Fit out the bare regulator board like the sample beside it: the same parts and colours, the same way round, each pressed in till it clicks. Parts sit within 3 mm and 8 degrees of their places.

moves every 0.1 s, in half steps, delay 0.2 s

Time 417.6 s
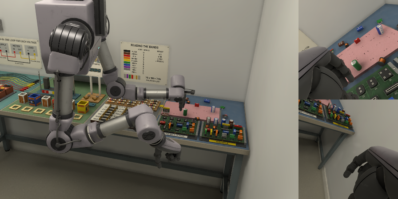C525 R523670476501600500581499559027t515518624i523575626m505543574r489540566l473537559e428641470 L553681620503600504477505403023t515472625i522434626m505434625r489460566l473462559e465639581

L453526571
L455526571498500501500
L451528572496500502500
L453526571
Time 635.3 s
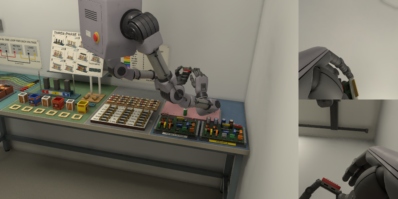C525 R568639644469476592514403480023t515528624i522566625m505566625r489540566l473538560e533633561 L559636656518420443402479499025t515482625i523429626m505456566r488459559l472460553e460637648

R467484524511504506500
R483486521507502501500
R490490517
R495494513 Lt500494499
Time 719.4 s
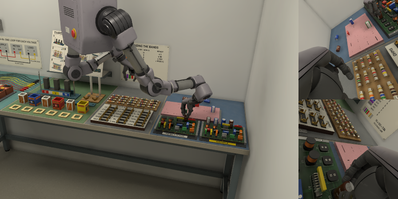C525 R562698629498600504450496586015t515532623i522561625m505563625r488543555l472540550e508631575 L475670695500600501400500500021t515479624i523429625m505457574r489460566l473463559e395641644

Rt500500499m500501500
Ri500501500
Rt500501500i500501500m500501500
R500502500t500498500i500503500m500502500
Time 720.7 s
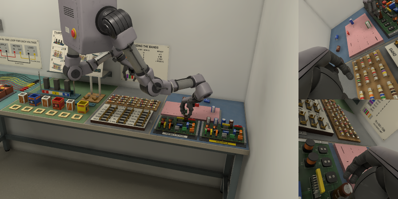C525 R562696629497600503450496586035t515522624i523572625m505572625r489540565l473537559e508631576 L475670695500600501400500500021t515479624i523429625m505457574r489460566l473463559e395641644

R500422500
R500446500
hold
hold
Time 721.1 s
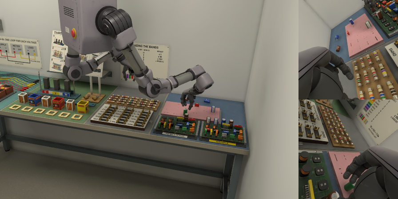C525 R562682629498600504450496586035t515522624i523572625m505572625r489540566l473537560e507632573 L475670695500600501400500500021t515479624i523429625m505457574r489460566l473463559e395641644

hold
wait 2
R502500499
hold
R503500501
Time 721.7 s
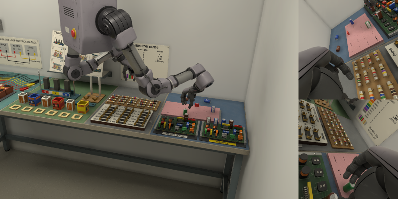C525 R562681629497600503450496586035t515522624i523572625m505572625r489540566l473537560e507632573 L475670695500600501400500500021t515479624i523429625m505457574r489460566l473463559e395641644

hold
hold
hold
B504498495
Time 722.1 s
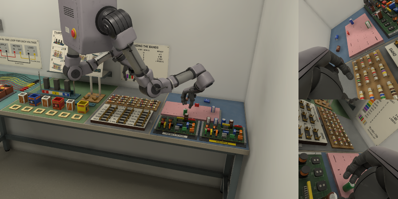C525 R563681629497600503450496586035t515522624i523572625m505572625r489540566l473537560e507632573 L475670695500600501400500500021t515479624i523429625m505457574r489460566l473463559e395641644

B513492483
B525483465
B536475450
R507498497 B544470440
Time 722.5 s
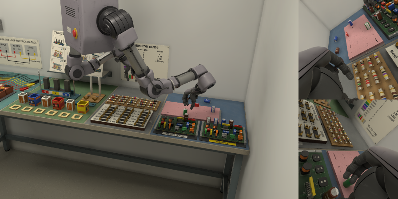C525 R567682625497600504453495588035t515522624i523572625m505572625r489540566l473537560e509632572 L481670694499600501400499503021t515479624i523429625m505457574r489460566l473463559e398641645

B546469437
B542471441
B534476451
B524484465
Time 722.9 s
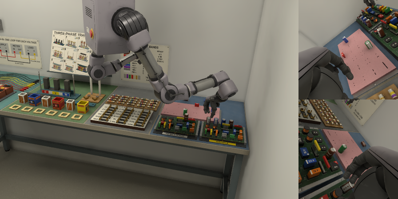C525 R593681599498600504469496595035t515522624i523572625m505572625r489540566l473537560e525632558 L522670682500600501402500521021t515479624i523429625m505457574r489460566l473463559e428641648

B512493483
hold
hold
hold
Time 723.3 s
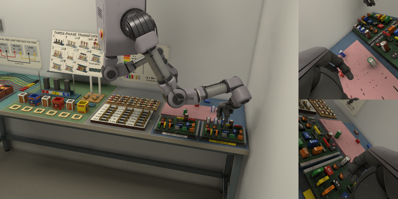C525 R603681584498600504477495597035t515522624i523572625m505572625r489540566l473537560e534632548 L539670674500600501404500529021t515479624i523429625m505457574r489460566l473463559e447641648

hold
hold
hold
L510510513497486499500t499501500i500498500
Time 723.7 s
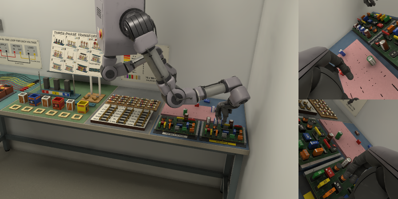C525 R602681585498600504477496597035t515522624i523572625m505572625r489540566l473537560e533632548 L538670674500600501404500529021t515479624i523429625m505457574r489460566l473463559e446641649

L520520524496470500500
L521522532496464500500t500501500
L522522530497464497500
L522524530497466497500
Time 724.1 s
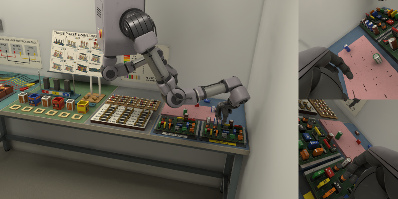C525 R602681585498600504477496597035t515522624i523572625m505572625r489540566l473537560e533632548 L540672677500600499402500519023t515480624i523428625m505457574r489460566l473463559e447641649

L522524530497466497500
L523522531497464497500
L522522530495464498500
L522522530495464498500
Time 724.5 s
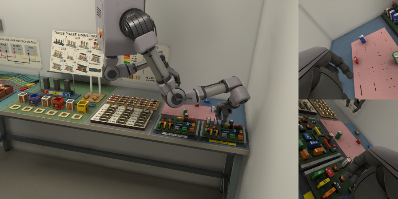C525 R602681585498600504477496597035t515522624i523572625m505572625r489540566l473537560e533632548 L546677684502600496401502489023t515480624i523427625m505457574r489460566l473463559e449642650

L522522530497464499500
L522524530497464499500
L521524528497466497500
L520522530497466497500
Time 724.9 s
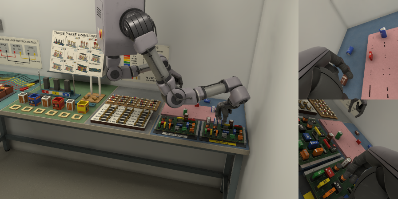C525 R602681585498600504477496597035t515522624i523572625m505572625r489540566l473537560e533632548 L551682691505600493407502463023t515480624i523427625m505457574r489460566l473463559e453642650

L522522530496464500500
L522524530496464500500
L522522530497466497500
L520522530497466497500
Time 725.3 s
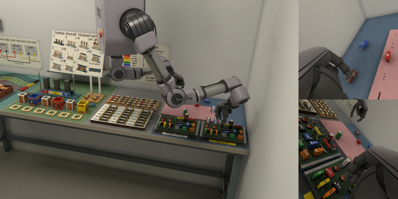C525 R602681585498600504477496597035t515522624i523572625m505572625r489540566l473537560e533632548 L556687697508599490420501440023t515480624i523427625m505457574r489460566l473463559e459642650

L522522530496464500500
L524524529496464500500
L522524530497464497500
L520524530497464497500
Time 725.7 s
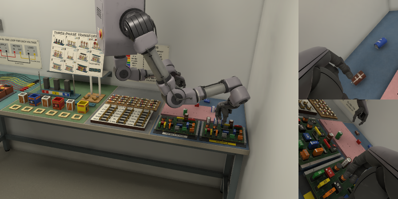C525 R602681585498600504477496597035t515522624i523572625m505572625r489540566l473537560e533632548 L561692703512599489438499421023t515480624i523427625m505457574r489460566l473463559e466642652

L522522530496464500500
L522522530496464500500
L521520528497466497500
L512512517499480498500
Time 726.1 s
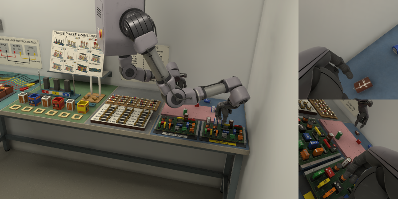C525 R602681585498600504477496597035t515522624i523572625m505572625r489540566l473537560e533632548 L566697710516598490462496408023t515480624i523427625m505457574r489460566l473463559e474641655

L504504505500494500500
hold
hold
hold
hold
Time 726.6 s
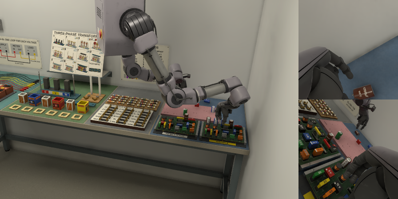C525 R602681585498600504477496597035t515522624i523572625m505572625r489540566l473537560e533632548 L568700713518598491473496404023t515480624i523427625m505457574r489460566l473463559e480639657

L498500501
hold
L498502501
hold
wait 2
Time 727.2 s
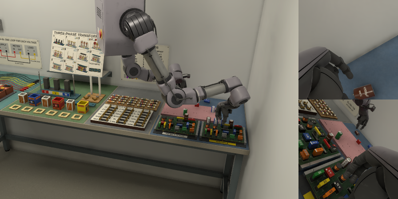C525 R602681585498600504477496597035t515522624i523572625m505572625r489540566l473537560e533632548 L568700713518598490473496404023t515480624i523427625m505457574r489460566l473463559e480640657

L499522503493494503500
L497544503487490506500
L499542503
L502528499
L501514497
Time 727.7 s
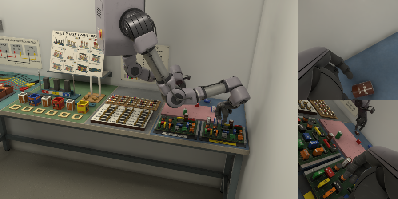C525 R602681585498600504477496597035t515522624i523572625m505572625r489540566l473537560e533632548 L567703713516598487476492403023t515480624i523427625m505457574r489460566l473463559e482639659

hold
hold
Lt500498500
L500502500t500495500i500503500
